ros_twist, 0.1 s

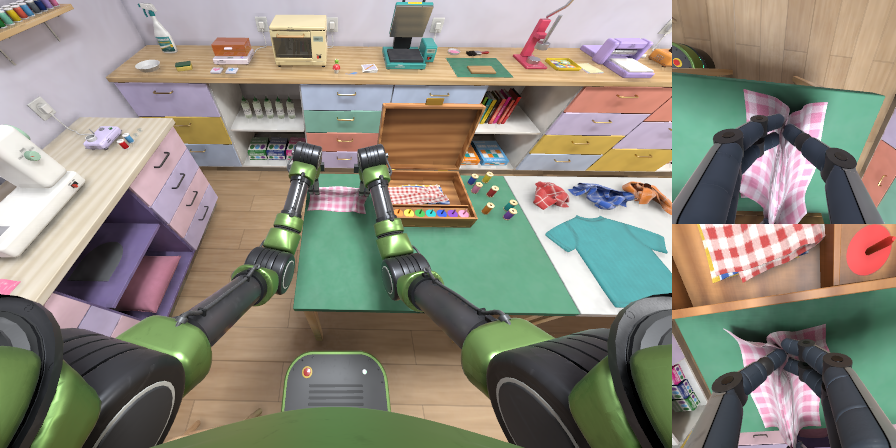R 727 -109 864, 3 0 -100, -100 6 -3, 0, tips 0 -6 145, 12 5 147, -12 4 146. L 739 82 864, 3 0 -100, 100 -1 3, 0, tips 0 7 146, 12 -8 147, -12 -10 147. Base. Head 0 55. Camera 108 0 1532, 57 0 -82, 0 -100 0

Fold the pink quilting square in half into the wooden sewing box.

right_twist: {linear: {x: 0.001, y: 0.004, z: 0.079}, angular: {x: 0.00, y: -0.06, z: 0.00}}
right_gripper: {position: 0.000}
right_thumb: {thumb_x: 0.000, thumb_y: 0.000, thumb_z: 0.000}
right_index: {index_x: 0.000, index_y: 0.000, index_z: 0.000}
right_middle: {middle_x: 0.000, middle_y: 0.000, middle_z: 0.000}
left_twist: {linear: {x: -0.009, y: 0.005, z: 0.079}, angular: {x: 0.00, y: -0.06, z: 0.03}}
left_gripper: {position: 0.000}
left_thumb: {thumb_x: 0.000, thumb_y: 0.000, thumb_z: 0.000}
left_index: {index_x: 0.000, index_y: 0.000, index_z: 0.000}
left_middle: {middle_x: 0.000, middle_y: 0.000, middle_z: 0.000}
cmd_vel: {linear: {x: 0.000, y: 0.000}, angular: {z: 0.00}}
head: {pan: 0.00, tilt: 0.00}
